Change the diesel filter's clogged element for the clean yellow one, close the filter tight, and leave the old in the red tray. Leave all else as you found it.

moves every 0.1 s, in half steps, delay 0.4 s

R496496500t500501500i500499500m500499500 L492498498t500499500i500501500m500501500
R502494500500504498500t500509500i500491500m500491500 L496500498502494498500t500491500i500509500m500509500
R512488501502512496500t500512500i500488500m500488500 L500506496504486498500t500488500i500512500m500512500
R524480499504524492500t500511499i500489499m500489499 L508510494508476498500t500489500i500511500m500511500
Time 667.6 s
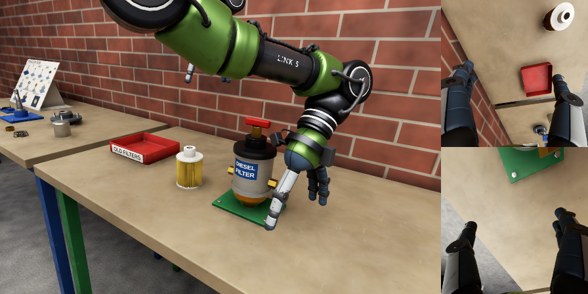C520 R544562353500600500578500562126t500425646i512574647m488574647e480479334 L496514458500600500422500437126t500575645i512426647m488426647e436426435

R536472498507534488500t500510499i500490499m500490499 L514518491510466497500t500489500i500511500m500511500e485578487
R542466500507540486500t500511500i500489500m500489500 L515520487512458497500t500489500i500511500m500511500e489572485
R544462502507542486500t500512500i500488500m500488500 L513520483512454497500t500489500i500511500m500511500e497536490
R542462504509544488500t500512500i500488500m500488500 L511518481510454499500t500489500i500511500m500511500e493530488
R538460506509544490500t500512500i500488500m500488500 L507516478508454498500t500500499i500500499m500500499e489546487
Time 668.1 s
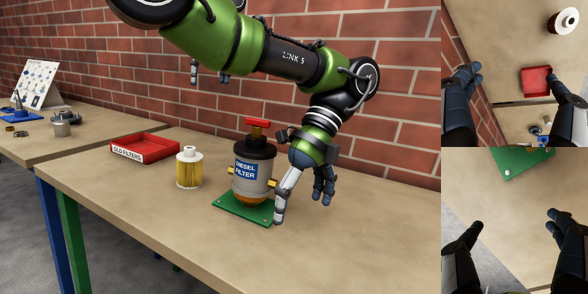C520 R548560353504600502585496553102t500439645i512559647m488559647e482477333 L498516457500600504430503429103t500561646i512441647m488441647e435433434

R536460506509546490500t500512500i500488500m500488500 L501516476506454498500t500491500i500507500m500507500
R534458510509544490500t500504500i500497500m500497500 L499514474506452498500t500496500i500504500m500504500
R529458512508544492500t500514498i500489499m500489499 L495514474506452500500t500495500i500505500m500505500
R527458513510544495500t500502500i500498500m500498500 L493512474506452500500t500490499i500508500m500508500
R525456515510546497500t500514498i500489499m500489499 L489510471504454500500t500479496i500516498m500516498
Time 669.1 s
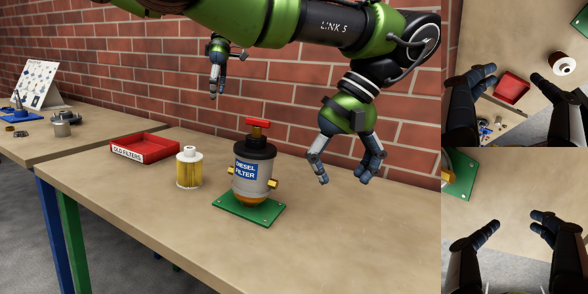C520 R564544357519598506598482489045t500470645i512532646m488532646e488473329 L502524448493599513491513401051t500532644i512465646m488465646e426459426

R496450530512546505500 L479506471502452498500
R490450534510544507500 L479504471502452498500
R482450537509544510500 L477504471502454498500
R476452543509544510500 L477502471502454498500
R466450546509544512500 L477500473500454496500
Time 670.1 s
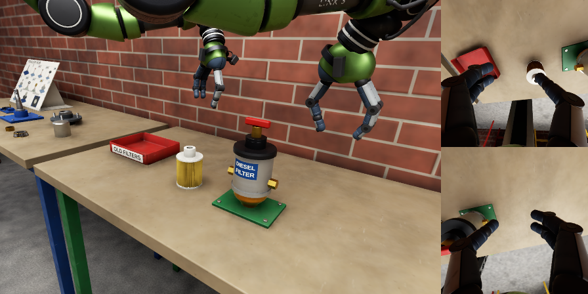C520 R561524372512599508569497428054t500464646i512535647m488535647e484477330 L495526435487599508560515421070t500544646i512457647m488457647e411480417

R385472548495542516500 L477486475497454486500
R376480542491542514500 L477482475495456486500
R382488530490540509500 L479482477495460486500
R397494519490534505500 L481484481495466488500
R429496510492524502500 L485488487497476490500
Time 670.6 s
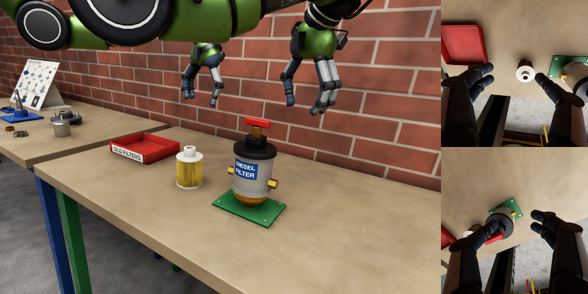C520 R544516382503600507547505412054t500464646i512535647m488535647e472486332 L491525430492600504582509443070t500544646i512457647m488457647e401489413

R462498504
hold
R496500500
hold
hold
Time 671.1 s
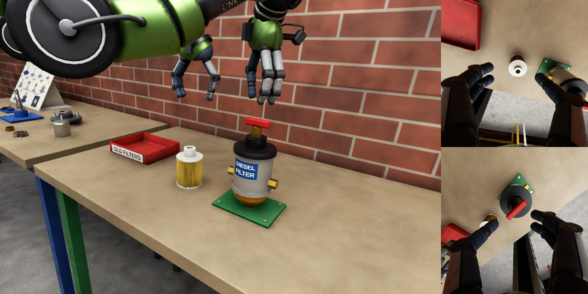C520 R525515386500600500526500403054t500464646i512535647m488535647e459493332 L488522426500600500593500463070t500544646i512457647m488457647e393493409

hold
hold
R496496500 L494498498
R494496500 L494498500
L494498500
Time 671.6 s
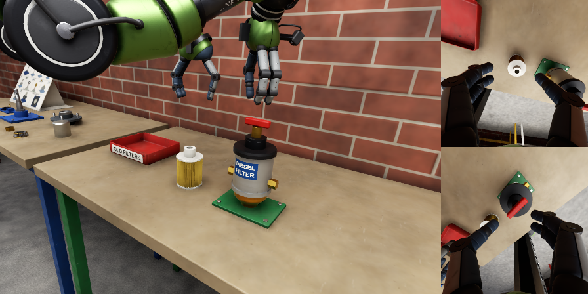C520 R524515386500600500525500403054t500464646i512535647m488535647e458494332 L489522426500600500593500463070t500544646i512457647m488457647e393493409

hold
hold
R493516474
R491532447
R490546425500502500500
R490548423
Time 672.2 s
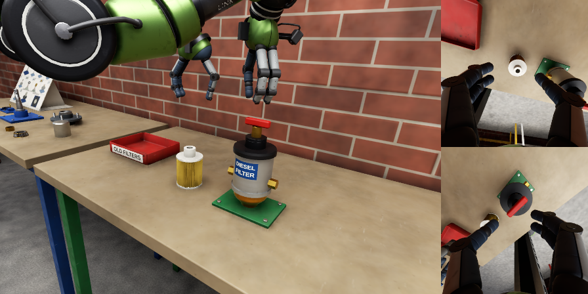C520 R524515386500600500526500403054t500464646i512535647m488535647e458494332 L488522426500600500593500463070t500544646i512457647m488457647e392494409

R499546440
R510542460
R521532477
R529524485
R534512492
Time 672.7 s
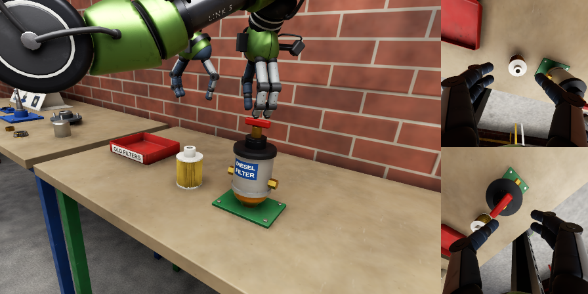C520 R523523375500600500525500403054t500464646i512535647m488535647e452497325 L488522426500600500593500463070t500544646i512457647m488457647e392494409

R536504500
R532500508
R527496515
R523498521
R519498529
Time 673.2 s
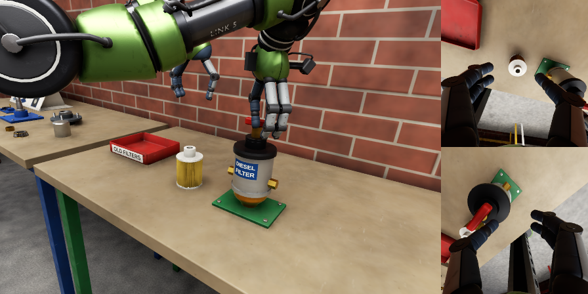C520 R528529370500600500525500403054t500464646i512535647m488535647e455496324 L488522426500600500593500463070t500544646i512457647m488457647e392494409

R512498537
R504498544t500498500
R485498551t500497500
R465498552
R440498537t500496500
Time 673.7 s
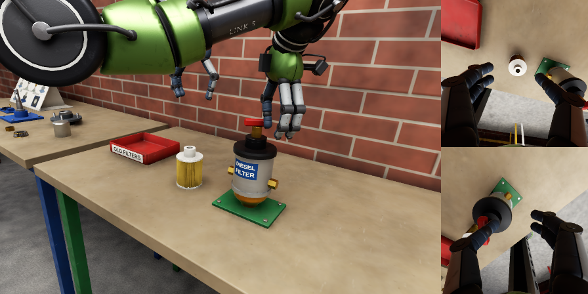C520 R534529374500600500525500403052t500466646i512535647m488535647e461494327 L488522426500600500593500463070t500544646i512457647m488457647e392494409

R423498510
R427498472t500497500
R445496443
R484498425
R522498427t500501500 L498498498
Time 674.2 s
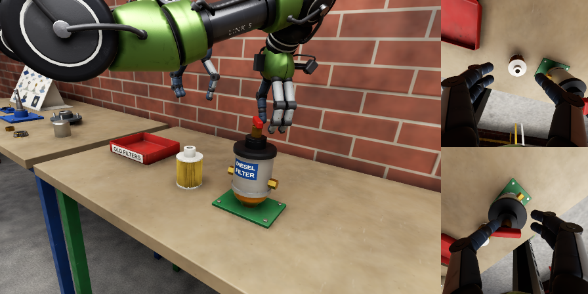C520 R529529383500600500525500403054t500464645i512535647m488535647e456495329 L488522426500600500593500463070t500544646i512457647m488457647e392494409

R557498451t500503500
R575498484t500504500
R569498524t500505500
R551498557t500504500
R512498575
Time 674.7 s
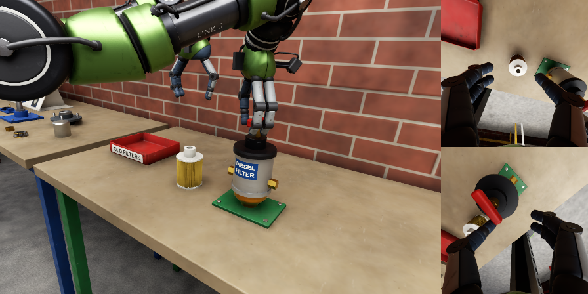C520 R524528372500600500525500403058t500460645i512535647m488535647e452498324 L487522426500600500593500463070t500544646i512457647m488457647e392494409

R474496575
R437496551
R419496518t500497500
R423498474
R443498443t500497500
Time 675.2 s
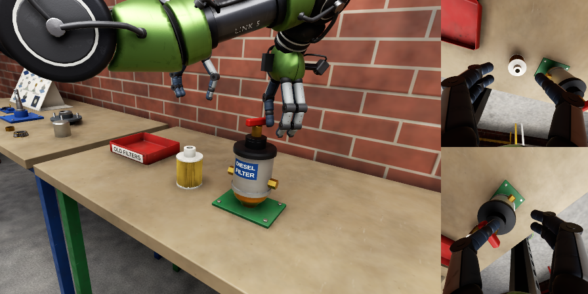C520 R534528380500600500525500403051t500467645i512535647m488535647e461493329 L488522426500600500593500463070t500544646i512457647m488457647e392494409

R484498425
R520498427
R557498449
R573498482
R571498524t500503500
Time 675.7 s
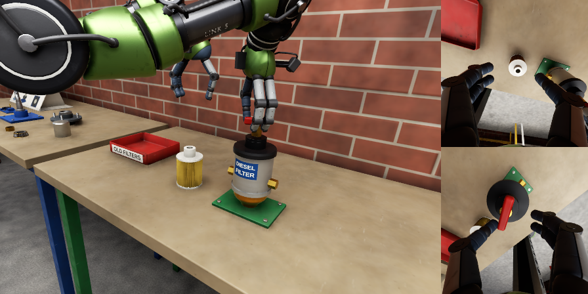C520 R522528378500600500525500403055t500462645i512535647m488535647e450498325 L488522426500600500593500463070t500544646i512457647m488457647e392494409

R551498555t500503500
R512498575
R474498575
R439496551t500498501
R421496520
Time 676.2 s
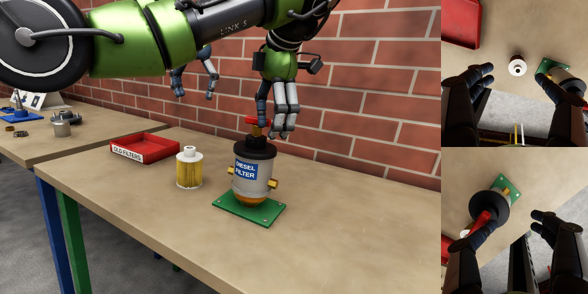C520 R533528372500600500525500403053t500465645i512535647m488535647e460494326 L488522426500600500593500463070t500544646i512457647m488457647e392494409

R423496476t500497501
R443498445t500498500
R482498425
R518498425
R555498449
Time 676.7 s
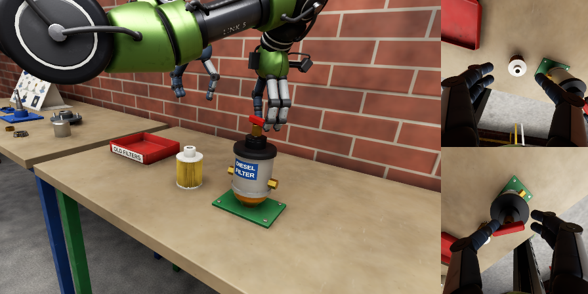C520 R526528383500600500525500403053t500465646i512535647m488535647e454496328 L488522426500600500593500463070t500544646i512457647m488457647e392494409

R573500480t500503499
R571498522t500504499
R551498553
R514496575t500501500
R476496575
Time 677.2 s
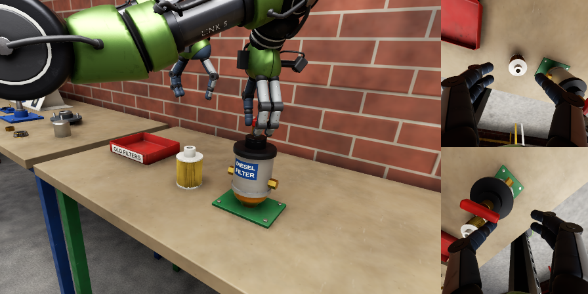C520 R528528370500600500525500403056t500462646i512535647m488535647e455496324 L488522426500600500593500463070t500544646i512457647m488457647e392494409

R441496553t500497500
R421498522
R423498480t500496501
R441498445
R480498425
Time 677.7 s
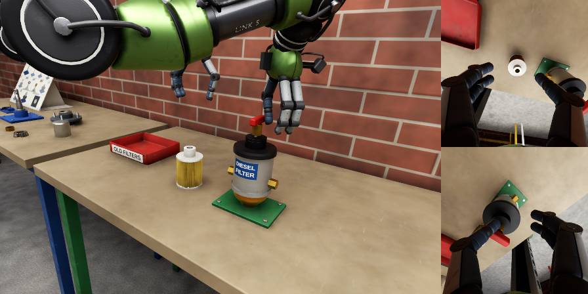C520 R533528381500600500525500403050t500467645i512535647m488535647e460493330 L488522426500600500593500463070t500544646i512457647m488457647e392494409

R516498425
R553498447
R573498478t500503500
R571498520
R553498553t500503499
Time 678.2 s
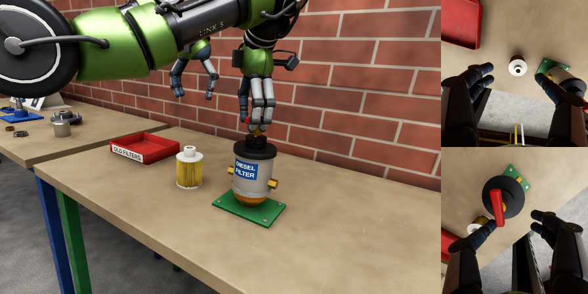C520 R522527373500600500525500403057t500461646i512535647m488535647e451498324 L487522426500600500593500463070t500544646i512457647m488457647e392494409

R514498573
R478496573
R451496552
R441496525
R444498501
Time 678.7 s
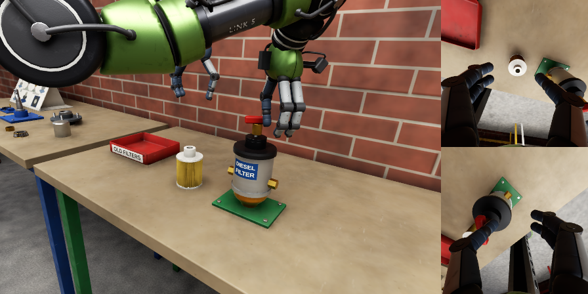C520 R535528375500600500525500403053t500464646i512535647m488535647e461493328 L488522426500600500593500463070t500544646i512457647m488457647e392494409

R455500488
R469500482
R479500483
R487498485
R491498488
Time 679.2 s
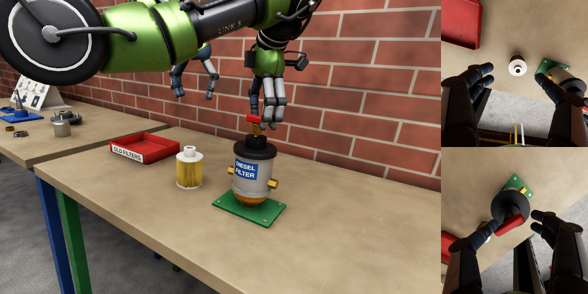C520 R525527382500600500525500403053t500464645i512535647m488535647e455496328 L488522426500600500593500463070t500544646i512457647m488457647e392494409

hold
R494498496
hold
hold
hold
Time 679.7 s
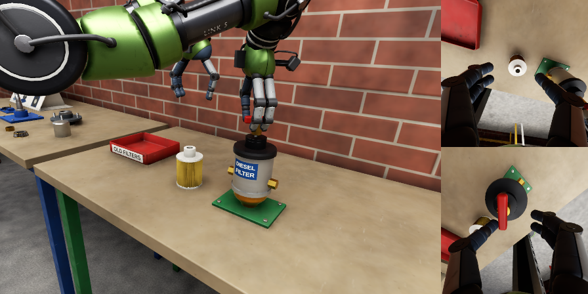C520 R523527380500600500525500403053t500464645i512535647m488535647e452497326 L488522426500600500593500463070t500544646i512457647m488457647e392494409

R505498512t500505500i500495500m500495500
R513498523
R518498533500498500500i500495500m500495500
R518498533t500504500i500495500m500495500
R513498525t500504500i500495500m500495500
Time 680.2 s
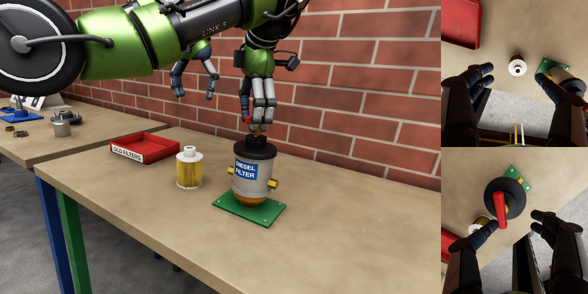C520 R523527380500600500525500403052t500465645i512534647m488534647e452497327 L488522426500600500593500463070t500544646i512457647m488457647e392494409

Rt500504500i500495500m500495500
Rt500504500i500495500m500495500
Rt500504500i500495500m500495500
Rt500504500i500495500m500495500
Rt500504500i500495500m500495500
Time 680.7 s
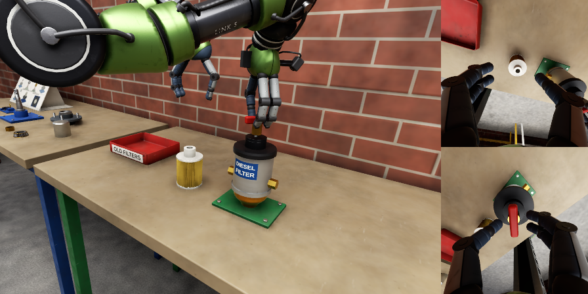C520 R526527385500600500526500403037t500472645i512526647m488526647e456495330 L488522426500600500593500463070t500544646i512457647m488457647e392494409

R498498500t500504500i500495500m500495500
Rt500504500i500495500m500495500
Rt500504500i500495500m500495500
Rt500504500i500495500m500495500
Rt500504500i500495500m500495500
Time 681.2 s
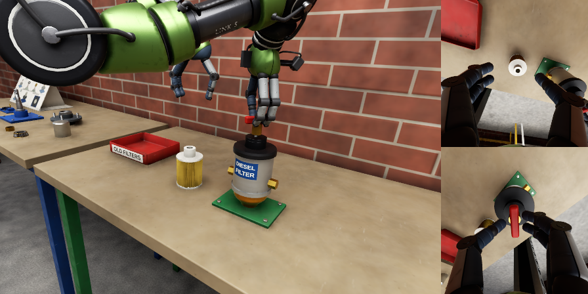C520 R526527385500600500525500403024t500478645i512519647m488519647e456495330 L488522426500600500593500463070t500544646i512457647m488457647e392494409

Rt500504501i500495500m500495500
Rt500504501i500499500m500499500
Rt500501500i500498499m500498499
Rt500510495i500490496m500490496
Rt500520489i500481492m500482492
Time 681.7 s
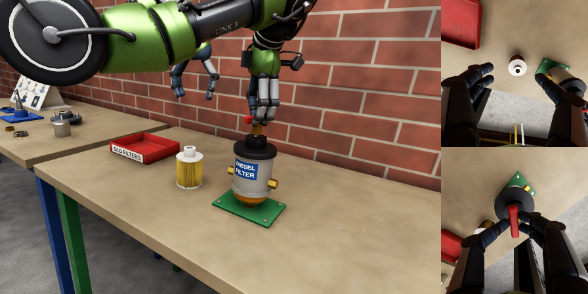C520 R526527385500600500525500403011t500484646i512513647m488513647e457495330 L488522426500600500593500463070t500544646i512457647m488457647e392494409

Rt500527484i500477488m500477488
R496494502
R496480502t500525486i500477489m500477489
R498462500 L498496498
R505442490500502498500 L511486485
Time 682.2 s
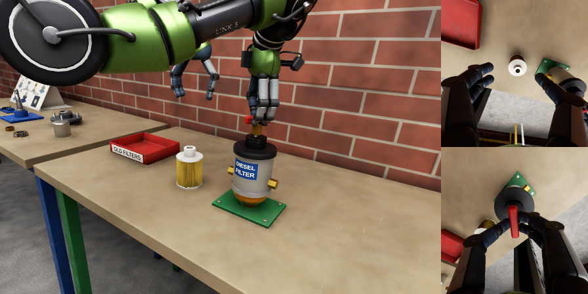C520 R526528385500600500525500403008t500487644i512512646m488512646e457495330 L488522426500600500593500463070t500544646i512457647m488457647e392494409

R515432477500506500500 L528476467
R537448448500514500500 L551476441
R556476419500520500500 L570484418
R569498399500524500500 L585494402
R574508392500526500500 L590502394
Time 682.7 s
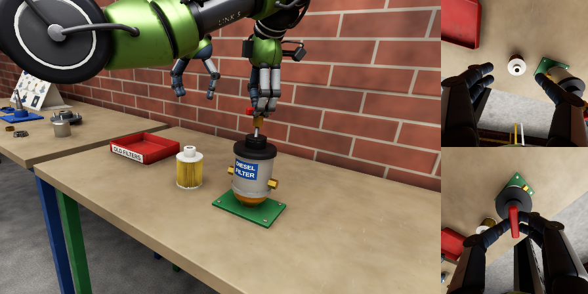C520 R527520384501600500524500403007t500487644i512512646m488512646e459494330 L490520424500600500593500463070t500544646i512457647m488457647e394493409

R576508392500528500500 L590506394
R574508394500528500500 L587512396
R573508396500528498500 L587518400
R569506399498526498500 L583528406
R561506411498522498500 L564540423
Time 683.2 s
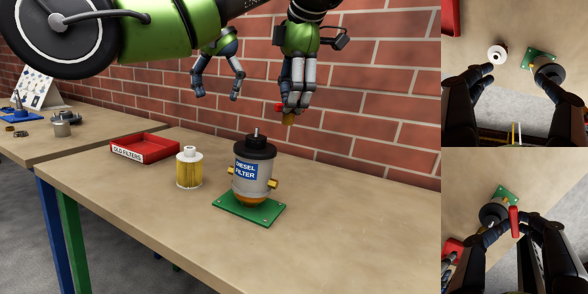C520 R542518365500600500508500400007t500487644i512512646m488512646e465492324 L507519405499600500593501463070t500544646i512457647m488457647e407485403

R548504428498518500500 L543546446
R528502455500512500500 L522536471
hold
hold
hold
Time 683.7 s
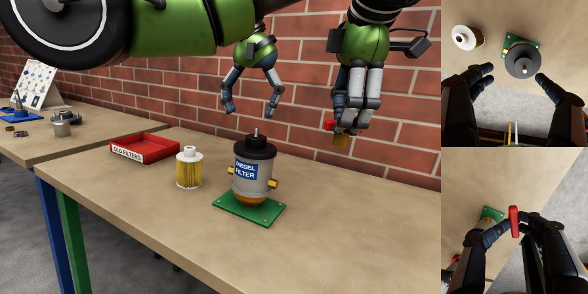C520 R556520344500600500490500401007t500487644i512512646m488512646e472489317 L524526386499600500593501463070t500544646i512457647m488457647e420474395

hold
hold
hold
hold
R498496502 L498498500
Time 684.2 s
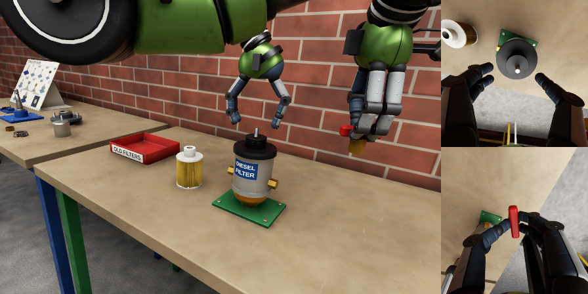C520 R558520342500600500487500401007t500487644i512512646m488512646e472488316 L525529385500600500593500463070t500544646i512457647m488457647e421473395

R498496502
hold
hold
hold
L502510500t500495500i500505500m500505500
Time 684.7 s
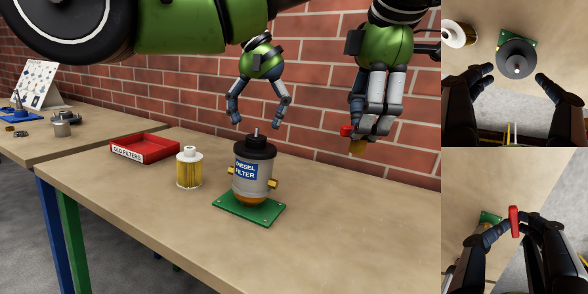C520 R558520342500600500487500401007t500487644i512512646m488512646e473488316 L525529385500600500593500463070t500544646i512457647m488457647e422472395

L506524502
L506540502t500495500i500505500m500505500
L504550502t500495500i500505500m500505500
Rt500524487i500476488m500476488 L500544502t500495500i500505500m500505500
L498534502t500495500i500505500m500505500
Lt500495500i500505500m500505500
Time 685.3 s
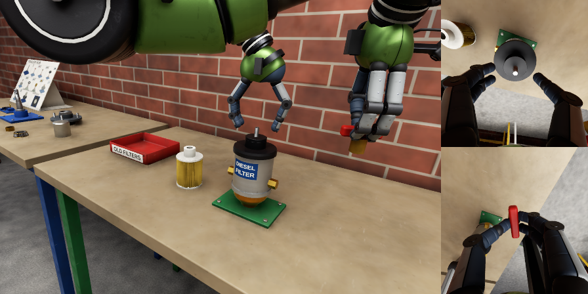C520 R558520342500600500487500401007t500487644i512512646m488512646e473488316 L527532385500600500593500463061t500540646i512462647m488462647e423471395

Lt500495500i500505500m500505500
Lt500495500i500505500m500505500
Lt500495500i500505500m500505500
L496498500t500495500i500505500m500501500
Lt500495499i500504499m500504499
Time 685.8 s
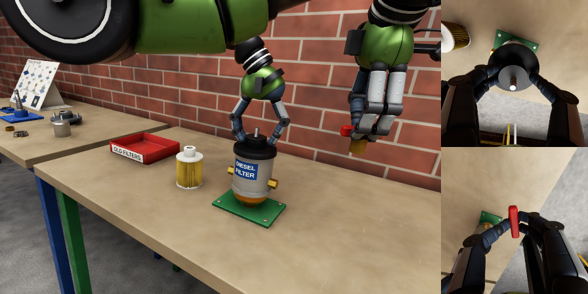C520 R558520342500600500487500401007t500487644i512512646m488512646e473488316 L527539385500600500593500463047t500532646i512469647m488468647e425469395

Lt500484495i500512497m500513497
Lt500474490i500520494m500522494
Lt500479492i500517495m500518495
Li500518495m500518495
Lt500480493m500519495
L494494500
L494474500t500477492i500520494m500521494
